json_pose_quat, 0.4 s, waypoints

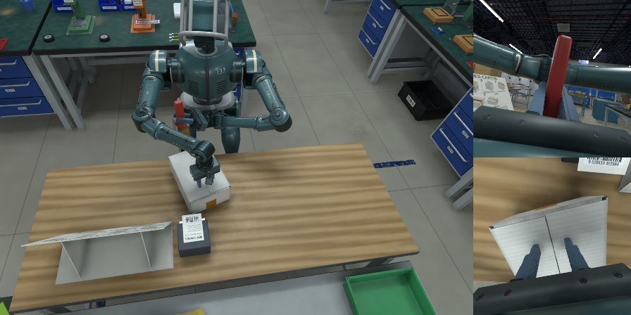R 547 -24 117, 0 -1 -100, 37 -93 1, 44. L 306 -131 258, 31 -84 45, -93 -36 -5, 22. Base. Camera 1234 -10 1167, -61 10 -79, 9 99 5
{"right": {"position": [0.547, -0.024, 0.117], "rotation": [0.005, 0.982, 0.189, -0.003], "gripper": 0.044}, "left": {"position": [0.306, -0.131, 0.258], "rotation": [0.470, 0.421, -0.312, 0.710], "gripper": 0.022}, "base": [0.000, 0.000, 0.000]}

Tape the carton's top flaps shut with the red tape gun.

{"right": {"position": [0.547, -0.024, 0.110], "rotation": [0.007, 0.982, 0.189, -0.007], "gripper": 0.045}, "left": {"position": [0.310, -0.130, 0.258], "rotation": [0.471, 0.423, -0.310, 0.709], "gripper": 0.000}}
